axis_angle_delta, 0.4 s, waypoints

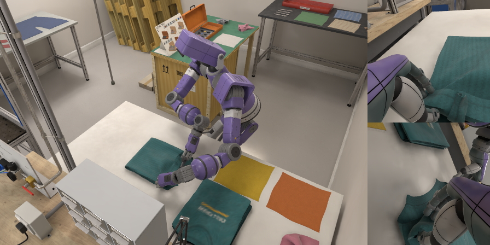R 356 237 844, 34 -22 -91, 54 84 0, 29, tips 15 25 124, 21 69 125, 4 69 125, -12 70 122. L 530 364 844, -12 -39 -91, -96 29 0, 27, tips 15 -26 124, 21 -68 125, 4 -68 125, -13 -68 122. Base. Camera 749 1243 2067, -26 -70 -67, -93 36 -2

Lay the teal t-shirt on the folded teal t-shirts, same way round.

right position: -0.3 0.4 0.9; rotation: 0.02 0.00 -1.00 0.5; gripper: 4.3; thumb: 0.0 -0.9 0.0; index: 0.0 0.8 0.0; middle: 0.0 0.8 0.0; ring: 0.0 0.8 0.0
left position: -0.3 0.4 0.9; gripper: 4.3; thumb: 0.0 1.0 0.0; index: 0.0 -0.9 0.0; middle: 0.0 -0.9 0.0; ring: 0.0 -0.9 0.0
base: 0.0 0.0 0.0
